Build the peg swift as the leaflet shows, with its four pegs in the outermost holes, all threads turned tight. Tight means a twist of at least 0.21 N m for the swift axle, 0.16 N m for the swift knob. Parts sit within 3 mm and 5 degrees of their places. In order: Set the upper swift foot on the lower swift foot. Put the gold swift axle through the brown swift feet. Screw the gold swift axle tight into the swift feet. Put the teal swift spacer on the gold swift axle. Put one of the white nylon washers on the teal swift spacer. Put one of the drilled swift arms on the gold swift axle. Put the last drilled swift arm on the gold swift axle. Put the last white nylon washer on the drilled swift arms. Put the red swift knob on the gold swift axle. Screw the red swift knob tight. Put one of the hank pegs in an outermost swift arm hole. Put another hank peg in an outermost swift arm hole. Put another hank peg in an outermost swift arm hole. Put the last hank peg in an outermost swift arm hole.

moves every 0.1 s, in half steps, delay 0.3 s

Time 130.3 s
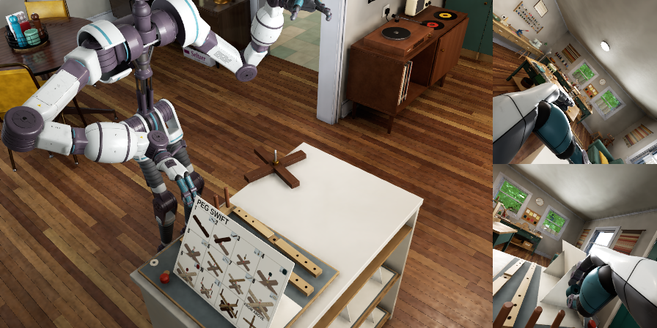C539 R442777556539579452535439429019t522538653i533574654m508579654e318704557 L557687719502512401400502498119t521513652i530370654m506370654e483784800

R594492591497474497500e594508490
R591496592500474500500e594508495
R589500591502474501500e594506499
R589498591503474503500e595500502
R592500590505474509500e597492507
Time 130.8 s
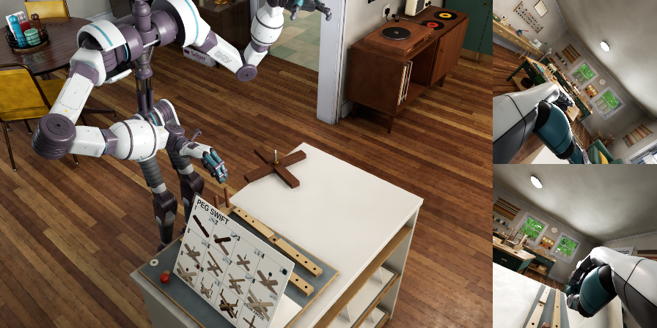C539 R467773581555571456545430444018t522538653i533574654m508579654e344708554 L557687719502512401400502498119t521514652i530370654m506370654e483784800

R594506591506474516500e600484510
R595504589509474524500e605470515
R595510589511474529500e607460520
R595512589512476533500t503534487e612452529
R595512587512476538500e618440540
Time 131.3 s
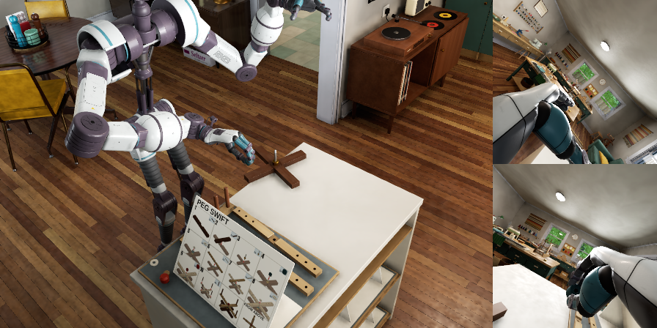C539 R491774606557577472563437454019t522538653i534575654m508579654e372705557 L557687719502512401400502498119t521514652i530370654m506370654e483784800

R594522586513476545500e622436550
R593528583512476549500e624434560
R585532576511478546500e620438571
R571542563511484544500
R551540544509490534500
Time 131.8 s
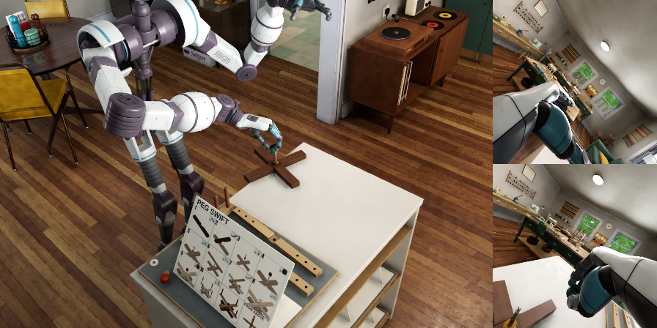C539 R515780630530595491589469466019t521538653i534575655m508579654e405690569 L557687719502512401400502498119t521514652i530370654m506370654e483784800

R527538523505494519500
R508528506503498508500e516526509
R501512498501500503500e501524498
R499502497e499510497
hold
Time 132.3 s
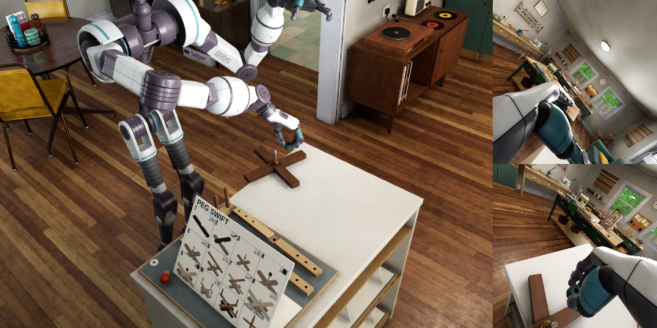C539 R528791643500600500597500476019t521538653i534575655m508579654e423687581 L558687720502512401400502498119t521514652i530370654m506370654e483784800

hold
hold
R488502503
R475504507501500498500
R469504511
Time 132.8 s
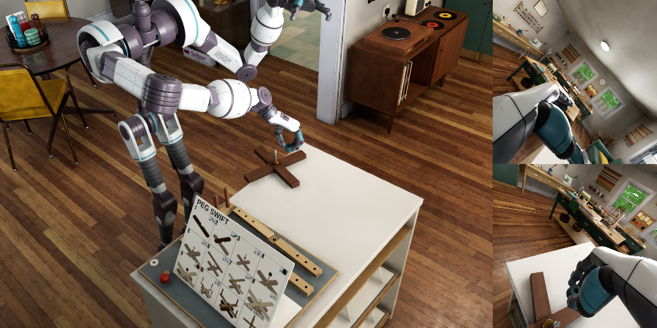C539 R528792643500600500597500476019t521538653i534575655m508579654e423688581 L557687719502512401400502498119t521514652i530370654m506370654e483784800

R469502511
R471502511e490498493
R471504511e492498494
R471504511500500500500e490500493
R472506510e491506492
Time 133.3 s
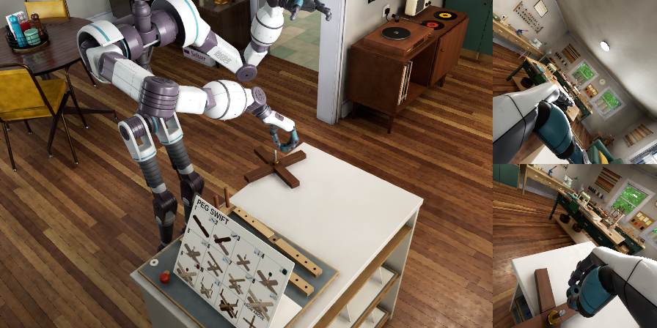C539 R522793645501600500597499476019t521538653i534575655m508579654e420689579 L557687719502512401400502498119t521514652i530370654m506370654e483784800

R480508507e492506494
R485514504e497510497
R495516502e498510499
R497522501e502514501
R500520500e502514501
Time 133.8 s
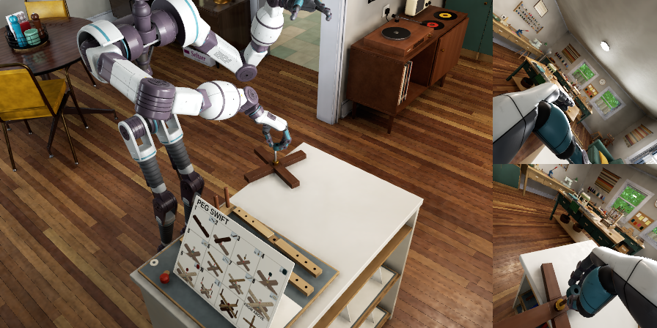C539 R515794648501600500597499476019t521538653i534575655m508579654e417691577 L557687719502512401400502498119t521514652i530370654m506370654e483784800

R500522500e502516501
R500526500501500498500e504518502
R499534502
R499540502
R502538501
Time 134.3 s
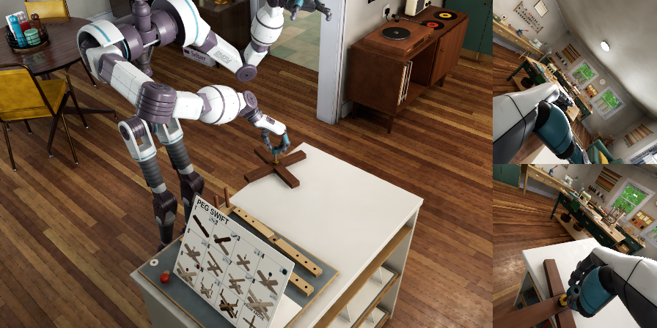C539 R515800648501600500597499476019t521538653i534575655m508579654e418694577 L557687719502512401400502498119t521513652i530370654m506370654e483784800

R500534500
R500524500
R500510500t505534487i497482493
hold
hold
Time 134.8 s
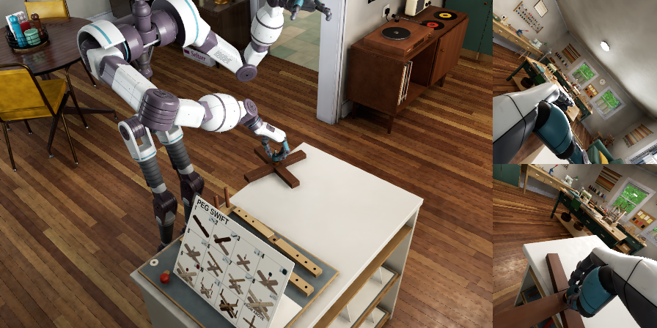C539 R514809648501600501597499476019t521538653i534575655m508579654e418702578 L557687719502512401400502498119t521513652i530370654m506370654e483784800

hold
Rt502518495i498491497m500491497
R500502500500502500500t500501500i499500500m500499500
Rt500499500i500501500m500501500e505494504
R500498500500498500500
R500476500t500500499i500501500m500500499
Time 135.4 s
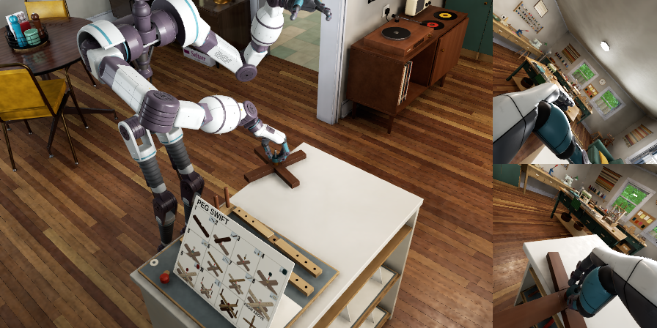C539 R515810648502600501597499475020t521537653i534576655m508580654e418703578 L557687719502512401400502498119t521514652i530370654m506370654e483784800

R500450500t500500499m500501500
R500428500t500496500i500505500m500505500e495448496
R500430500t501492500i500511499m500510500e497444497
R501454503t501490501i500512500m501511500e498464499
Rt501493500m501506500
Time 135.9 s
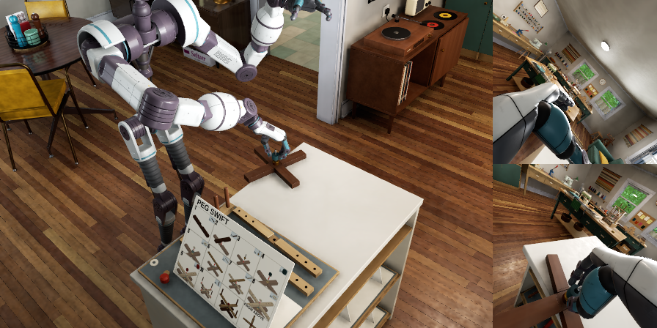C539 R515805648502600501597498476025t521535653i534578655m508581654e418698577 L557687719502512401400502498119t521513652i530370654m506370654e483784800

Rt500497500m501501500
R501502498m500498500
Rm500498500
hold
Ri499502500m500499500
